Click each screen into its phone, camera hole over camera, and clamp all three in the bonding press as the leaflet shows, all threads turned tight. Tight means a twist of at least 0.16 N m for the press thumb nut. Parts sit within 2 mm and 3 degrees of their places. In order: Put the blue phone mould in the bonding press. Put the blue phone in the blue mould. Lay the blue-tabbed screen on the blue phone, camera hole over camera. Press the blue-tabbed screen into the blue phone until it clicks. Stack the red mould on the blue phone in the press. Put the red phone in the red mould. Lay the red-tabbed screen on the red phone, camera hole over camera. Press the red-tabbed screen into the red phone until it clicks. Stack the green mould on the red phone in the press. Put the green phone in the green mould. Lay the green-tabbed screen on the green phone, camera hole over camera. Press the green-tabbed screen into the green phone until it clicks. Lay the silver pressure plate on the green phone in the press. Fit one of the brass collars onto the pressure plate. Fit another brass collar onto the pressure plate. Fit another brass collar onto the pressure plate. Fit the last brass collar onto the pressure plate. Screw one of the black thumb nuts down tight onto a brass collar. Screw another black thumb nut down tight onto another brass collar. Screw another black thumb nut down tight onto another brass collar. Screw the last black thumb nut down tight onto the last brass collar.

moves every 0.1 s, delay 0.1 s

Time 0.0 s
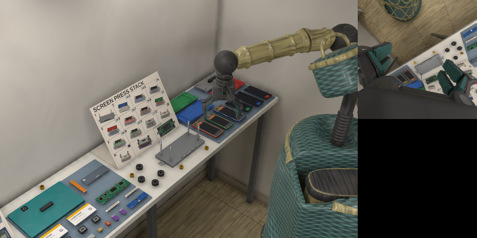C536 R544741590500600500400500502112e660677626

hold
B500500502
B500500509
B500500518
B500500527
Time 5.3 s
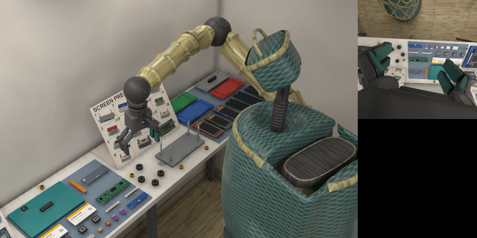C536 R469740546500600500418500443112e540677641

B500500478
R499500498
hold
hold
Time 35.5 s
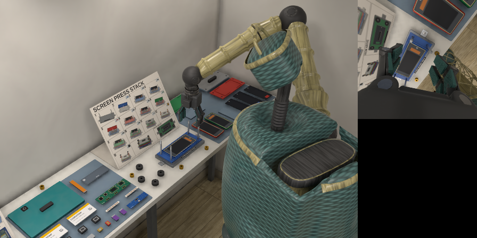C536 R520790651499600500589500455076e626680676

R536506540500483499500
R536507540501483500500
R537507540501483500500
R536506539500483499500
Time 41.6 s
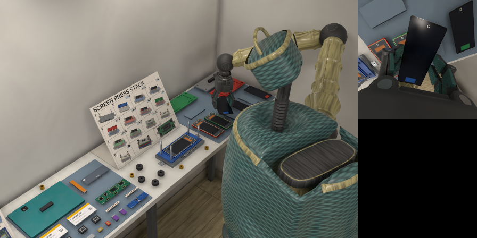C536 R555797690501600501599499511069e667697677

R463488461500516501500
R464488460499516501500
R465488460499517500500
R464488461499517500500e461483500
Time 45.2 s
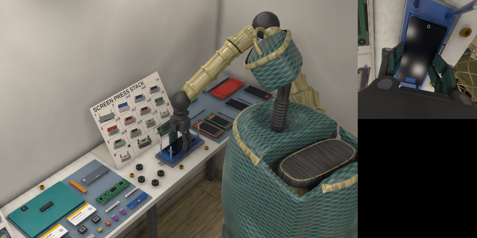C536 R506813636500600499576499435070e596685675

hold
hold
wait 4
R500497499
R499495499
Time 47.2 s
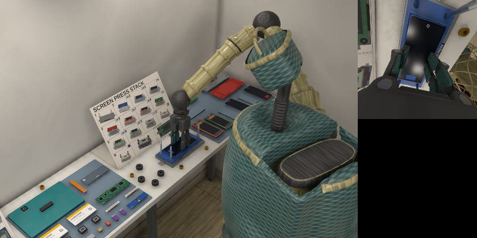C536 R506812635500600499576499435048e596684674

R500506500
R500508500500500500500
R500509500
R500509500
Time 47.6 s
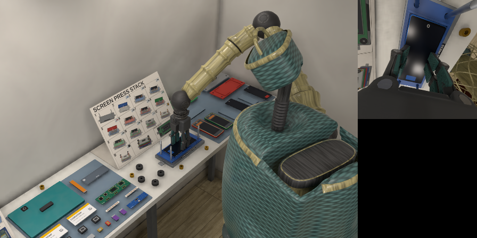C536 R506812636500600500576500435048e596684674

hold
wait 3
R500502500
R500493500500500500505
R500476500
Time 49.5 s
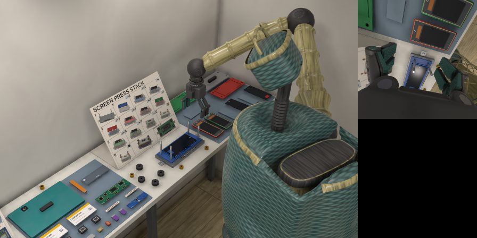C536 R525792672500600499576500435098e634682677

R526507549e528516504
R525506549
R526507549
R526506548
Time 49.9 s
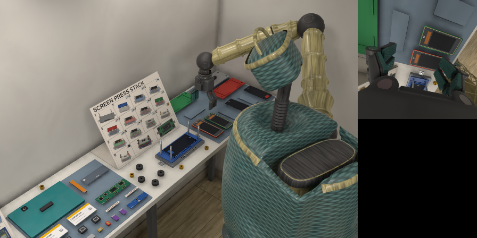C536 R538795697500600499576500435098e648691679

R525506548
R525506549
R526507549
R526507548
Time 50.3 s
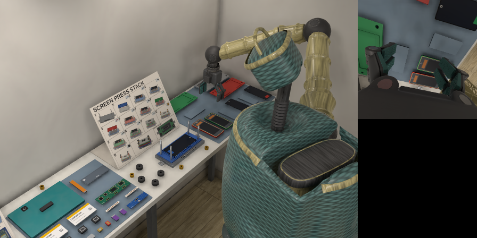C536 R548798715500600499576500435098e654695680

R525506548
R525506548
R525506549
R525506549e502517505
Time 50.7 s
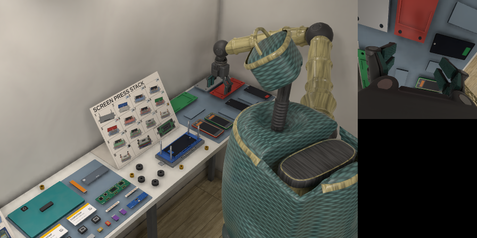C536 R561801739500600499576500435098e657702681

R524507548
R523509544
R519511538
R513517527
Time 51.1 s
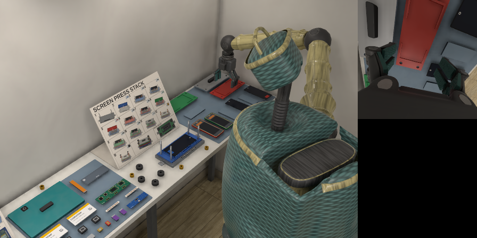C536 R570804757500600499576500435098e657708683

R507522515
R502518506
R499510501
hold
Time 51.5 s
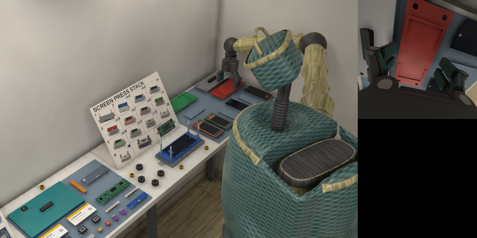C536 R575812766500600499576500435098e654713685

hold
R499499499
hold
hold
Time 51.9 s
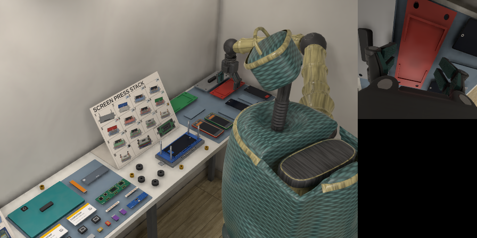C536 R574813766500600500576500435098e654714685

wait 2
R499504500
R498509500
R498511500
R499510500
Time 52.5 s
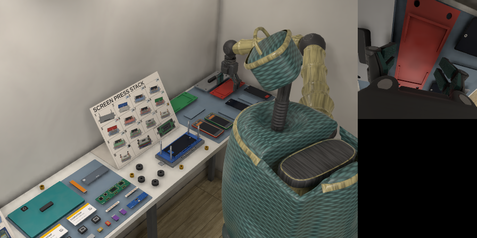C536 R574816766500600500576500435098e653715686

R500507499
R500504499500501500500
R499502499
hold
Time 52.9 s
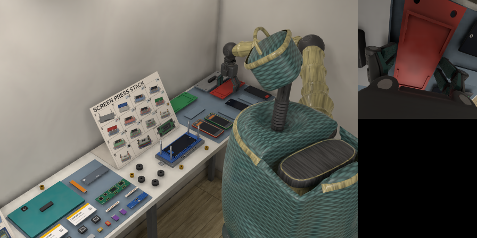C536 R574819766500600500575500434098e652716686

hold
R500499500500500500482
hold
hold
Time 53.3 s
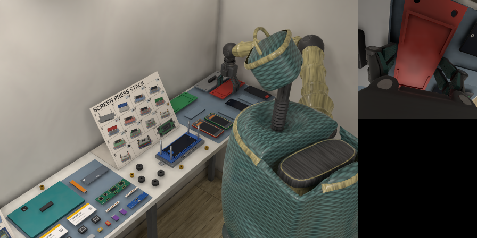C536 R574819766500600500575500434092e652716686

hold
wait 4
R500493499
R499484499
R498470497
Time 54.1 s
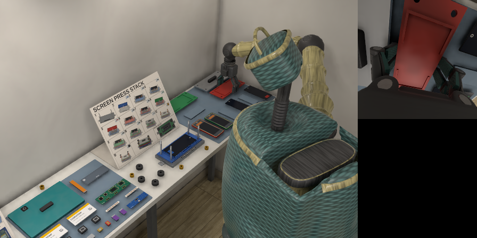C536 R574818766500600500575500434091e653716686

R496461493
R491460484
R486466474
R481477463
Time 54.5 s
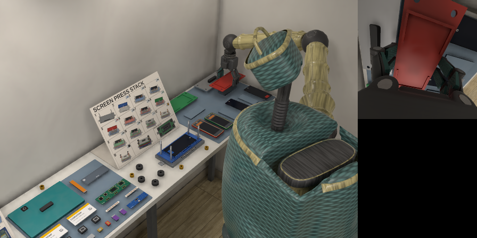C536 R571802761500600500575500434091e656706683

R477487455
R475493452
R474494451
R474495451
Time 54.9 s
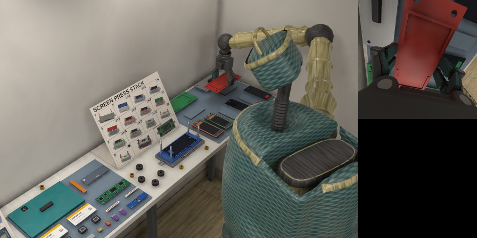C536 R563797745500600501575500434091e658701681

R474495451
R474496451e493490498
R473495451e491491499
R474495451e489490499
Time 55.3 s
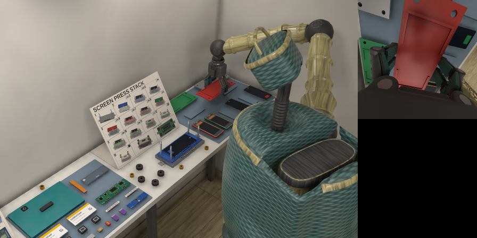C536 R552795724500600500575500434091e656695679

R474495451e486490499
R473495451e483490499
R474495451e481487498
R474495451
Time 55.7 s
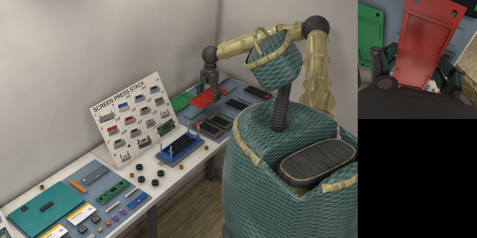C536 R541793703500600500575500434091e650690679

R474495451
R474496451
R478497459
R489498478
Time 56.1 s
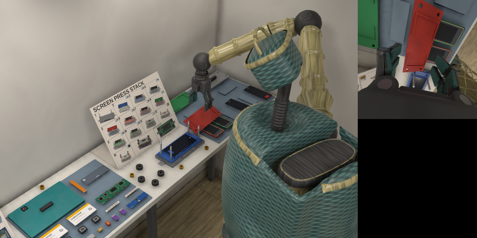C536 R529791681500600500575500434080e639684678

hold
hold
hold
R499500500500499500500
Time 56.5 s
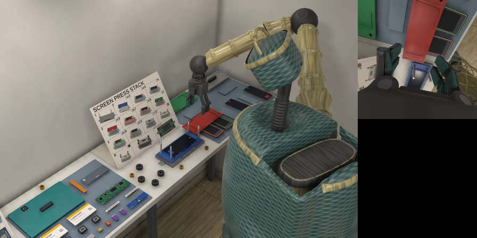C536 R527791676500600500575500434080e636682677

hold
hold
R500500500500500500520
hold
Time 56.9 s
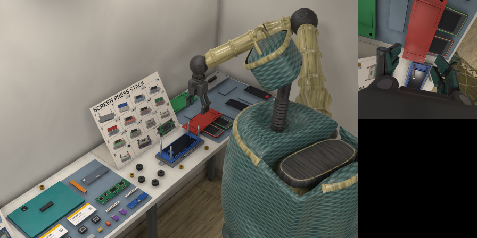C536 R527791676500600500576500435080e636682677

hold
hold
hold
hold
hold
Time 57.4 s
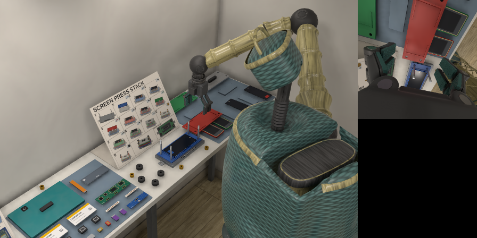C536 R527791676500600500576500435100e636682677

hold
R500493500
R501487501
R502489503
R505497506
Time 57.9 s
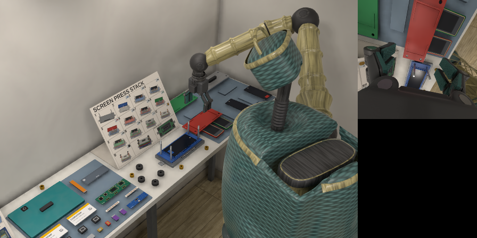C536 R527787676500600500576500435100e637681677

R509511512
R512525516
R514536518500499500500
R514540517
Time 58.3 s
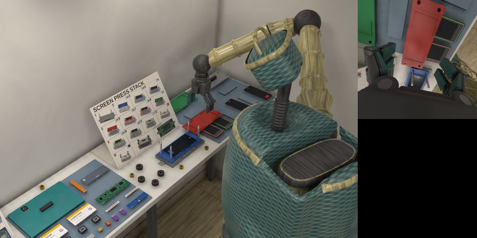C536 R532796683500600499576500435100e640686679

R510538512
R504531505
R501521501
R500510500e500507503
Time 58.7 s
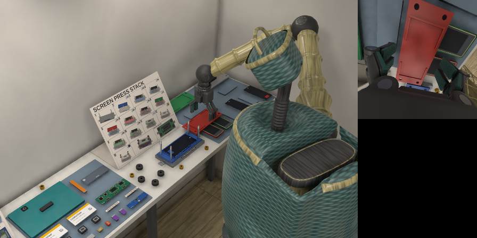C536 R535810686500600499576499436100e639692681

R500504500
hold
hold
hold
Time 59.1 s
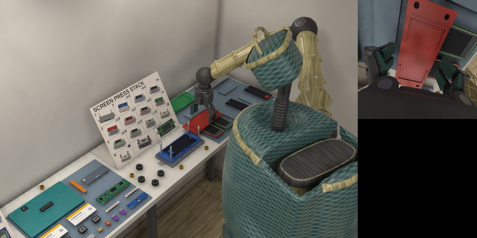C536 R535812686500600500576500436100e639694682

hold
hold
hold
R500504499
R500508499
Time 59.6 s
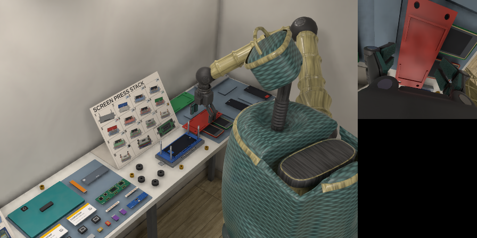C536 R535812686500600500576500436100e639694682

R500511499
R499510500
R499508500
R500505500
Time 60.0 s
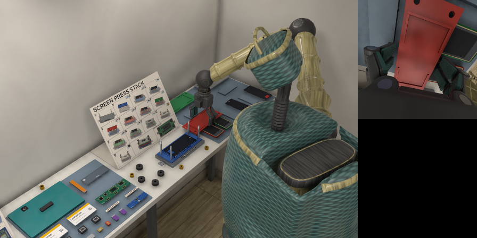C536 R535816686500600500576500436100e638695683

R500503499
hold
hold
R500499500500500500480
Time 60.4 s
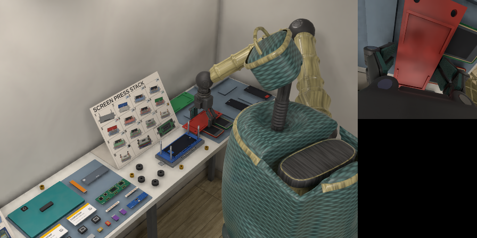C536 R535817686500600500576500436100e637696683

hold
hold
hold
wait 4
R500494499
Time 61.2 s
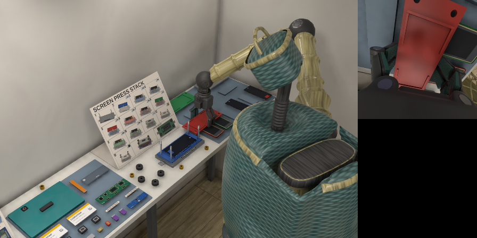C536 R535817686500600499576500436091e637696683

R500486499
R500472500
R499460499
R496454495
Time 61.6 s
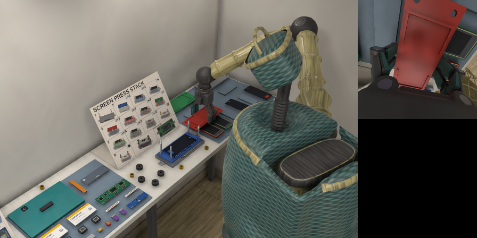C536 R535809686500600500576500436091e639693682

R493455489500500500500
R488465480e498482492
R483476470e489487495
R478488462
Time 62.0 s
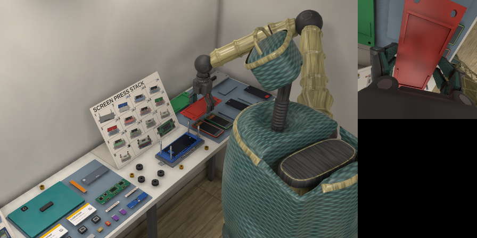C536 R530791678500600500576500435091e640683677

R474495456
R473500453
R473500453
R473500453500501501500
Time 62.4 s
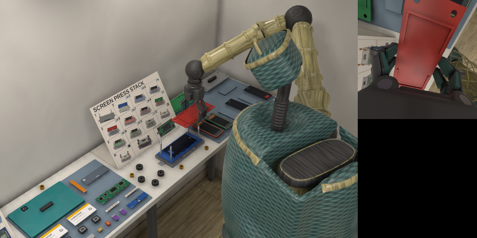C536 R519790658500600500576500435091e625677675

R474501454e463493493
R475501457e464495493
R478502463e467496493
R484507473e474499496
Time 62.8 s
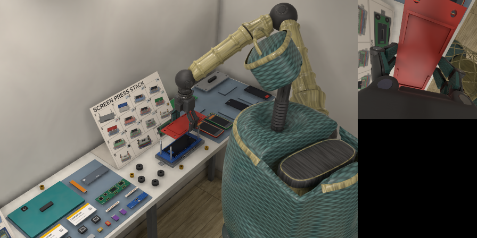C536 R509791642500600501576501435091e612674672

R491512483e481504499
R496511493
R499507498
R500503500
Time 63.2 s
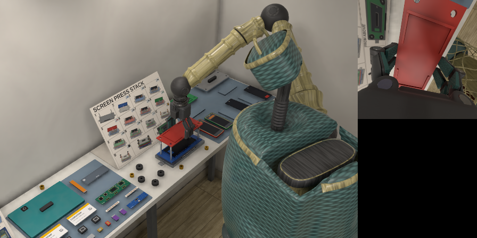C536 R506795636499600500576500435091e603675671

hold
hold
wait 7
R501501500
R501502500
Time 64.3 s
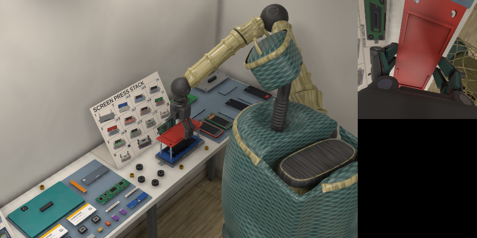C536 R506796636499600500576501435091e603676672

R500503499
R500504499
R500505500
hold
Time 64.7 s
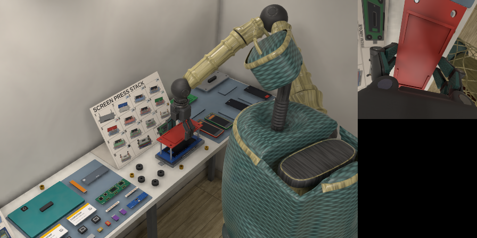C536 R506797635499600500576500435091e602676672

hold
hold
hold
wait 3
R500504499
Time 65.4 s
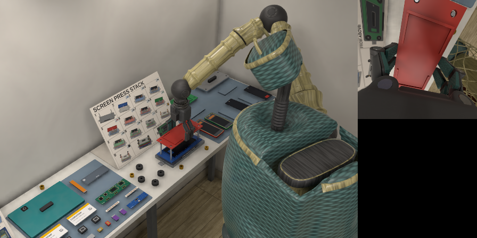C536 R506798636499600500576501435091e602676672

R500509499
R500517500
R500522500
R500524500
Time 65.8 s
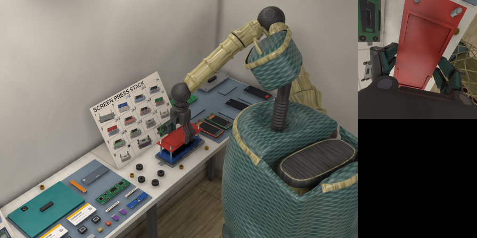C536 R506805636499600500576500435091e599680673

R499523500
R500518500
R500511499
R500506499
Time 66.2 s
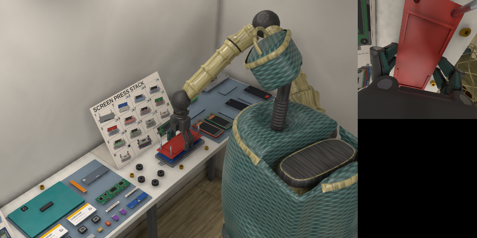C536 R506813636499600500576500435091e595683674

R500504500
hold
R500500500
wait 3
R500501500501500500512
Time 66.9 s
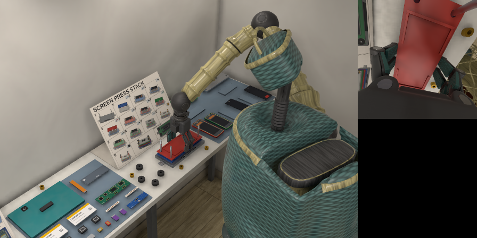C536 R506814636499600500576500435091e595684674

hold
R500501500500500500500
hold
hold
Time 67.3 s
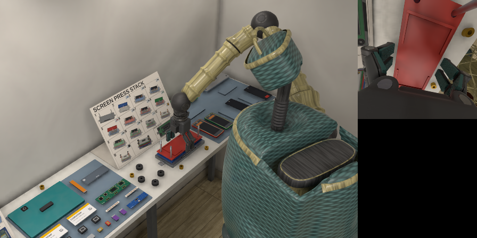C536 R506815636499600500576501435104e594684674

hold
hold
hold
R500493500
R500485500
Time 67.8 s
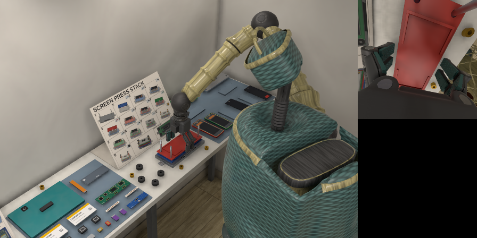C536 R506814636499600500576500435104e594684674

R501473500500499500500
R502464501500497500473e520486498
R506462507500491500500
R513467513500484500500
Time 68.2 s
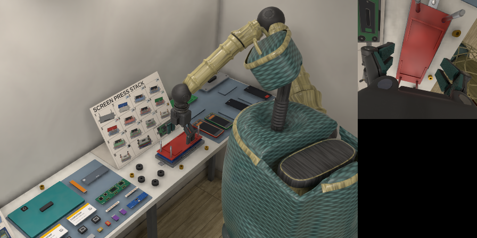C536 R507800637499600500580501440091e603678673

R518474520500476499500
R522481524500471499500
R525486527500468499500
R526489528500466500500
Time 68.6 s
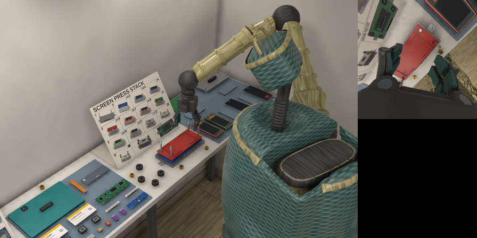C536 R515791645499600500596501471077e616678675

R527491528500465500500e542517508
R527492528500465499500e541517507
R526491528500466499500e539515504
R525491528500466499500
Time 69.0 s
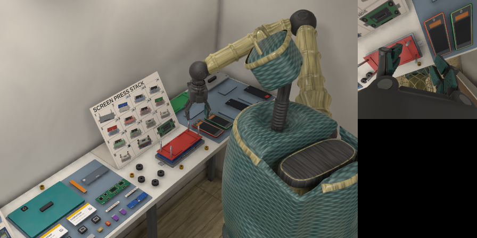C536 R527787658499600500597501523077e635684678

R525494526500467499500
R523499525500469500500
R519508521500474500500
R515518516501480499500
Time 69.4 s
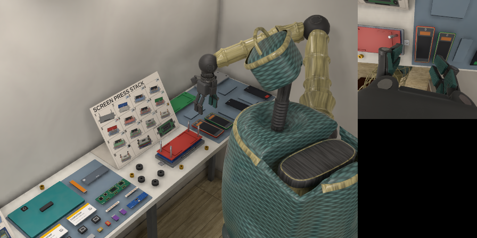C536 R537785669499600500576501565077e651690679

R509526509501488499500
R503532504500495500500
R501533501500498500500e495517507
R501534500e494517507
